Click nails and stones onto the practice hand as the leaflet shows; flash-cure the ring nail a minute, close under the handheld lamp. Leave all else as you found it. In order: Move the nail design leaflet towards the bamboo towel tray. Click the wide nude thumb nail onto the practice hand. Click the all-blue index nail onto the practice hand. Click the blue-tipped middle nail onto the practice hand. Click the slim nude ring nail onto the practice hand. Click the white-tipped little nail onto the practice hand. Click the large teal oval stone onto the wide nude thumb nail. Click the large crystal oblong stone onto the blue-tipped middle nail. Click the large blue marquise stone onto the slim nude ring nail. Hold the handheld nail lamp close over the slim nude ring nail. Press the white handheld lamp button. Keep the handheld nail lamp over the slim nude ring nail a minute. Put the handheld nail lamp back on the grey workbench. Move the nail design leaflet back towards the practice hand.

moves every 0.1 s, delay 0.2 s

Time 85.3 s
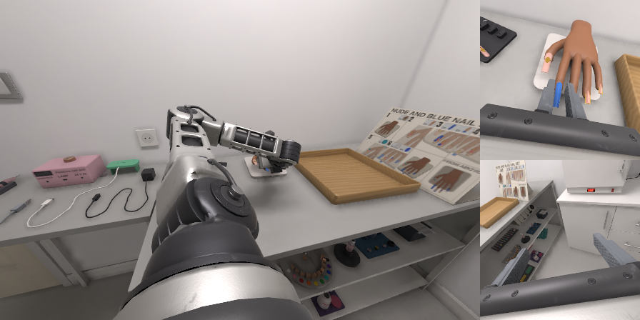C527 R600540175564542564571500430110e529572110 L526580398487561578599500517019e464527353 E578527

L484489502500492500500
L468492508500485501500
L461494511500481500500
L460495511500481500500
L460497511500481500500
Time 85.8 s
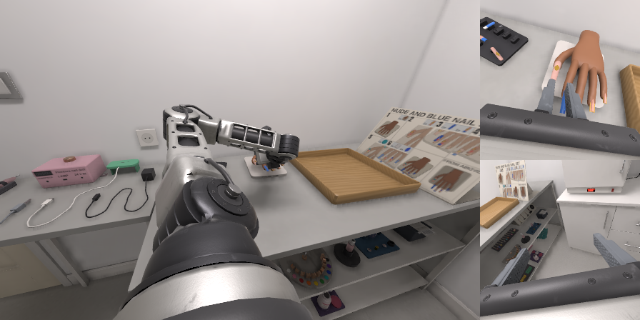C527 R600540175564542564571500430110e529572110 L517576400475561575595500531019e460526351 E578527

L460501511501481501500
L461505510501481501500
L461507510500482500500
L461508510500482500500
L461508510500481500500e499503500
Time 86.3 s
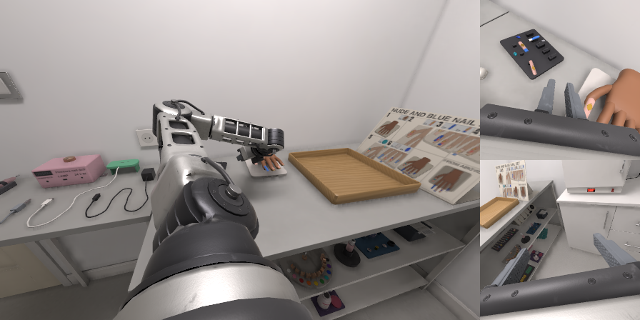C527 R600540175564542564571500430110e529572110 L496576405450560562578500563019e457523349 E578527

L462509510500481501500
L462509510500482501500
L461508510501482501500
L461508510501482500500
L462508510500482500500
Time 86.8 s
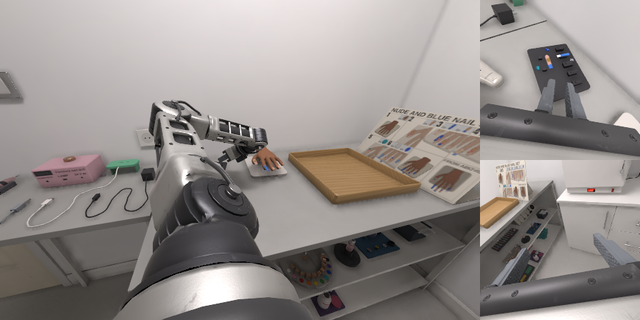C527 R600540175564542564571500430110e529572110 L474580411431559541551500586019e457524349 E578527

L463509510500481500500
L466513509500482500500
L472515508500484500500
L484510504501491501500
L495503501501497501500
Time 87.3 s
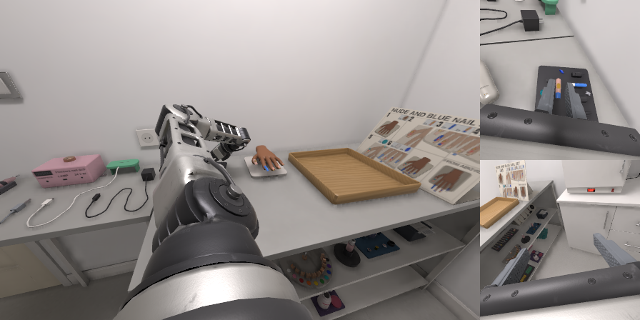C527 R600540175564542564571500430110e529572110 L454586416421559515519500598019e462528352 E578527

hold
L501500500
hold
hold
L500509501
L500517502499499499500
